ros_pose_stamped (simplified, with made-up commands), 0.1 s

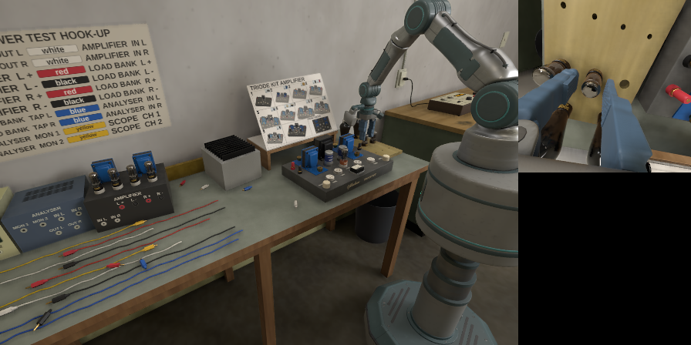R 541 -298 50, 1 0 -100, 30 95 0, 42. Base. Camera 31 987 589, 62 -61 -49, -73 -69 -7
pose: {position: {x: 0.5409, y: -0.2975, z: 0.0502}, orientation: {x: 0.153, y: 0.988, z: -0.001, w: 0.003}}
gripper: {position: 0.0422}
base: {forward: 0.0000, left: 0.0000, turn_left: 0.000}

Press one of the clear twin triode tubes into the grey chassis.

pose: {position: {x: 0.5399, y: -0.3004, z: 0.0398}, orientation: {x: 0.153, y: 0.988, z: -0.001, w: 0.005}}
base: {forward: 0.0000, left: 0.0001, turn_left: 0.000}
